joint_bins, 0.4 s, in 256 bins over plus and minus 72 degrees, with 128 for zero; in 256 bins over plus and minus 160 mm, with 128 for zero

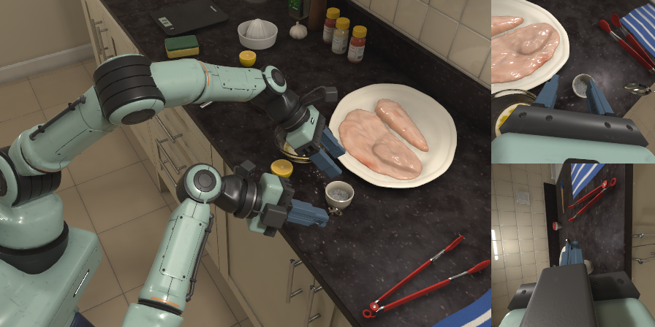R joints -3 94 89 88 19 -83 -43, 531 226 1041, 89 26 -38, -25 -42 -87, 1. L joints -22 44 -78 91 90 50 90, 539 419 999, 70 -2 -71, 0 -100 3, 54. Torso joints 340. Camera 551 -339 1722, -19 68 -70, 96 26 0

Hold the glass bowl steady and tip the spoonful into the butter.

128 128 128 128 128 128 128 0 140 122 122 126 123 135 140 113 128
